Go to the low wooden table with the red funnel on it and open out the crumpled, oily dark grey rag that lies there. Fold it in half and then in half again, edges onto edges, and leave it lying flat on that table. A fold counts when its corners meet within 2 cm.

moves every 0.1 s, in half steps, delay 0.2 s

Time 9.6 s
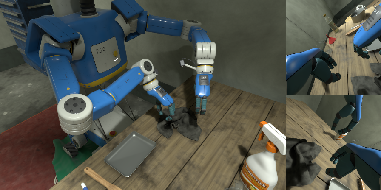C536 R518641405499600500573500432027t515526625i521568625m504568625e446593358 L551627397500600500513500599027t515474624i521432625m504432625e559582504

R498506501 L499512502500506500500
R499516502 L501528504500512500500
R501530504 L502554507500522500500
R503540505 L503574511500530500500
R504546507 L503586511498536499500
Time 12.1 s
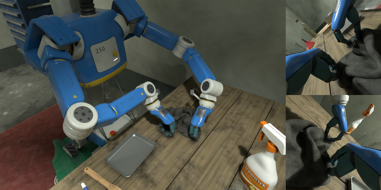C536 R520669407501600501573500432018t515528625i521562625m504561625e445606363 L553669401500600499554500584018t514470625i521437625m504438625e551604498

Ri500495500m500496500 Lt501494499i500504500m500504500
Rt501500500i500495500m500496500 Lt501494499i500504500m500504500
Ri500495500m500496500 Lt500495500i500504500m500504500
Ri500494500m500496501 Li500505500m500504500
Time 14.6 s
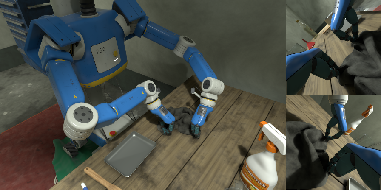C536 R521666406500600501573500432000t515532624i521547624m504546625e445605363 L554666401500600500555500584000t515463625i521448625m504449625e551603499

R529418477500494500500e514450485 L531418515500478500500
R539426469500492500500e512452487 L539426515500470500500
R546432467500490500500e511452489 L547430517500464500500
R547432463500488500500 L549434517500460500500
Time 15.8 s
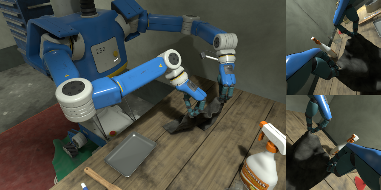C536 R545623388501600500585499447000t516533624i521547625m504546625e451579357 L580623410500600500493500600000t514463625i521449625m504449625e560579515

R547434463501488498500 L549434517500458500500
R547434463501488498500 L549434517501458498500
R545434463500490500500 L549434517501460498500
R544438466498490499500e535466522 L547438519500462500500
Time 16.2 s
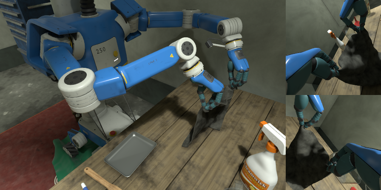C536 R556608379501600500589500455000t516533624i521547625m504546625e456571359 L591608414500600500462500592000t513463625i521449625m504448626e561569517

R537448471498490499500 L539448517500468500500
R527462478501492498500 L528462512500476500500
R511480489 L515478506501486498500
R503490495
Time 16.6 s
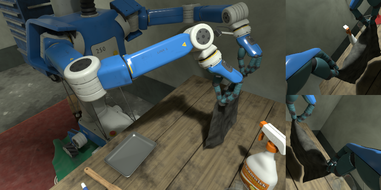C536 R564597373500600500592500461000t516533624i521547625m504545625e461564362 L600598417500600500442500582000t513463625i521449625m504448626e561564517

hold
hold
hold
hold
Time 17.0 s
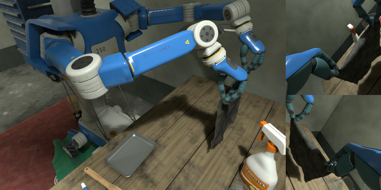C536 R565596373501600500592499461000t516533624i521547625m504545625e461564362 L601597417500600500440500580000t513463625i521449625m504448626e561563517

hold
R496502499
L496500499
R496500499
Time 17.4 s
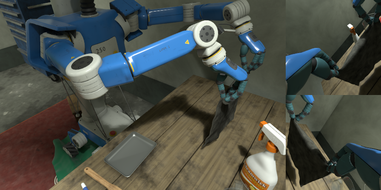C536 R565596373501600500592499461000t516533624i521547625m504545625e461564362 L601597417500600500440500580000t513463625i521449625m504448626e561563517

hold
hold
hold
hold
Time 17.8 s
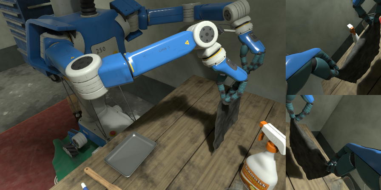C536 R565596372501600500592499461000t516533624i521547625m504545625e461564362 L600597417500600500440500580000t513463625i521449625m504448626e561563516

hold
hold
hold
hold
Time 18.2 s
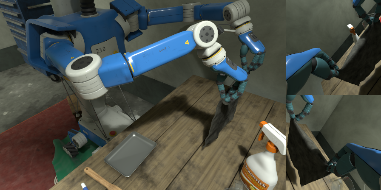C536 R565596372501600500592499461000t516533624i521547625m504545625e461564362 L600597417500600500440500580000t513463625i521449625m504448626e561563516

hold
hold
hold
hold
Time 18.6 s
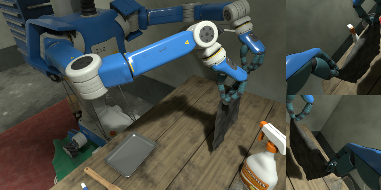C536 R565596372501600500592499461000t516533624i521547625m504545625e461564362 L600597417500600500440500580000t513463625i521449625m504448626e561563516

hold
hold
hold
hold
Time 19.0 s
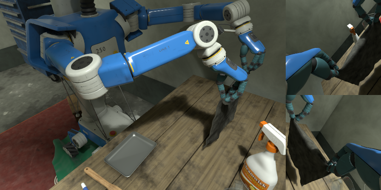C536 R565596372501600500592499461000t516533624i521547625m504545625e461564362 L600597417500600500440500580000t513463625i521449625m504448626e561563516

hold
hold
hold
hold
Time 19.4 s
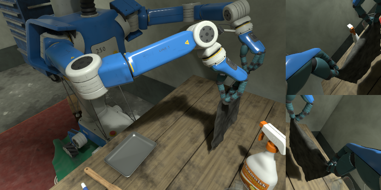C536 R565596372501600500592499461000t516533624i521547625m504545625e461564362 L600597417500600500440500580000t513463625i521449625m504448626e561563516

hold
hold
hold
hold
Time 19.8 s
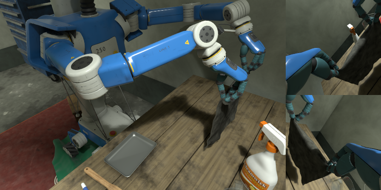C536 R565596372501600500592499461000t516533624i521547625m504545625e461564362 L600597417500600500440500580000t513463625i521449625m504448626e561563516

hold
hold
hold
hold
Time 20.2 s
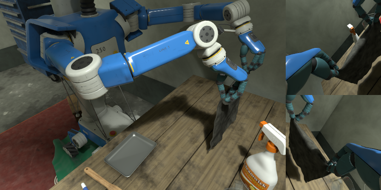C536 R565596372501600500592499461000t516533624i521547625m504545625e461564362 L600597417500600500440500580000t513463625i521449625m504448626e561563516

hold
hold
hold
hold
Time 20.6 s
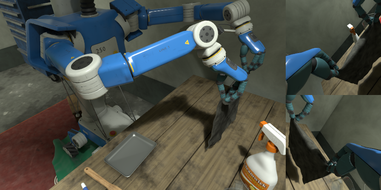C536 R565596372501600500592499461000t516533624i521547625m504545625e461564362 L600597417500600500440500580000t513463625i521449625m504448626e561563516

hold
hold
hold
hold
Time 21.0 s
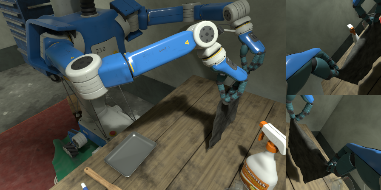C536 R565596372501600500592499461000t516533624i521547625m504545625e461564362 L600597417500600500440500580000t513463625i521449625m504448626e561563516

hold
hold
hold
hold
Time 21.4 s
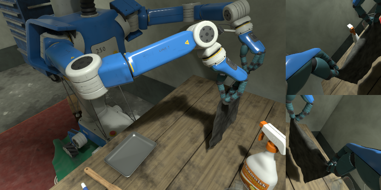C536 R565596372501600500592499461000t516533624i521547625m504545625e461564362 L600597417500600500440500580000t513463625i521449625m504448626e561563516

hold
hold
hold
hold
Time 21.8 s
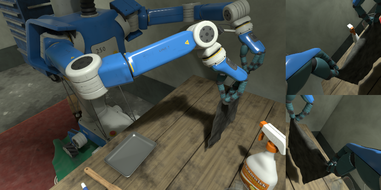C536 R565596372501600500592499461000t516533624i521547625m504545625e461564362 L600597417500600500440500580000t513463625i521449625m504448626e561563516

hold
hold
hold
hold
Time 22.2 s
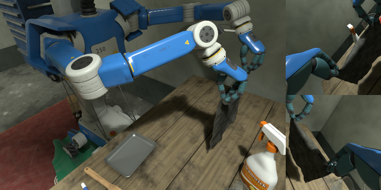C536 R565596372501600500592499461000t516533624i521547625m504545625e461564362 L600597417500600500440500580000t513463625i521449625m504448626e561563516

hold
hold
hold
hold
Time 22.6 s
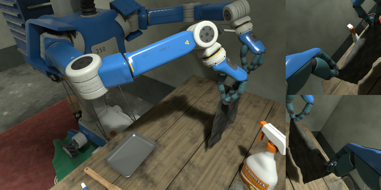C536 R565596372501600500592499461000t516533624i521547625m504545625e461564362 L600597417500600500440500580000t513463625i521449625m504448626e561563516

hold
hold
hold
hold
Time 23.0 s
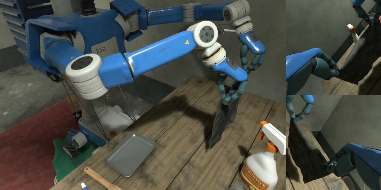C536 R565596372501600500592499461000t516533624i521547625m504545625e461564362 L600597417500600500440500580000t513463625i521449625m504448626e561563516

hold
hold
hold
hold
hold
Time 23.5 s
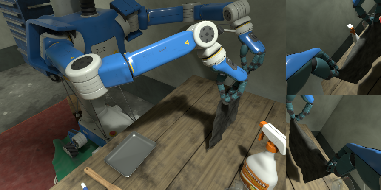C536 R565596372501600500592499461000t516533624i521547625m504545625e461564362 L600597417500600500440500580000t513463625i521449625m504448626e561563516

hold
hold
R488508507 L490508508500498500500
R475520514500502500500 L479518517
R460536526499504502500 L463534531500494500500
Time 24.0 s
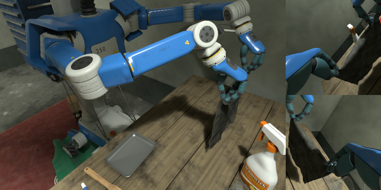C536 R565596372501600500592499461000t516533624i521547625m504545625e461564362 L600597417500600500440500580000t513463625i521449625m504448626e561563516

R446548537500506500500 L450548540500492500500e496516546
R436560545500508500500 L439560548500492500500
R434564546500510500500 L436564551500492500500
R434568546e473536486 L436568551499494502500
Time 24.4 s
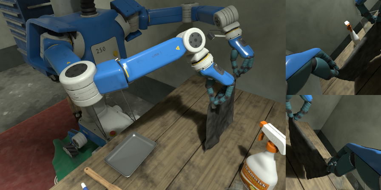C536 R556606379501600500590499457000t516533624i521547625m504546625e455569358 L592606425501600500436501577000t513463625i521449625m504448626e560565527

R436574547500506500500e474538489 L437572549499494502500
R436580547e475540491 L437578549
R437584547 L437584547
R437588547501500502500 L439588548502500501500e488528530
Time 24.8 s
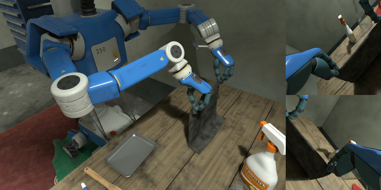C536 R545618387501600500589499454000t516533624i521547625m504546625e450574356 L581618433500600499433501575000t512463624i521449625m504448626e558568535

R440588546 L440588546e488526528
R440588546 L440586546
R440588546 L440586546
R440588546 L440586546
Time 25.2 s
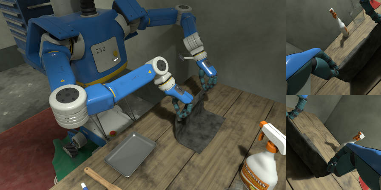C536 R533635396500600500588500453000t516533624i521547625m504546625e445583355 L569635442500600500433500574000t512463625i521449625m504448626e555572544

R440588546 L440588546
R440584546e482554514 L440586546
R442580544e484550514 L442582544
R448570540e484546514 L448568540
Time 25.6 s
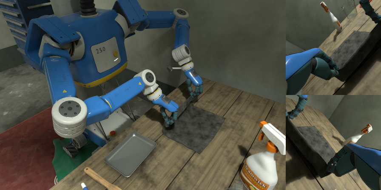C536 R520654406500600500588500453000t516533624i521547625m504546625e440597357 L556654452500600500433500574000t512463625i521449625m504448626e550582552

R456554534e486538513 L456554534
R467536524 L468534525
R479520515 L479520517
R490508506 L490508508
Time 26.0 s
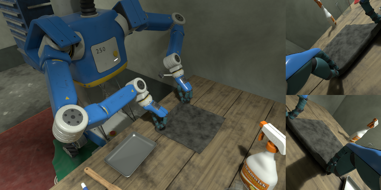C536 R512665413500600500588500453000t516533624i521547625m504546625e437605359 L548665459500600500433500574000t512463625i521449625m504448626e546588556

hold
hold
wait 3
R500500500
hold
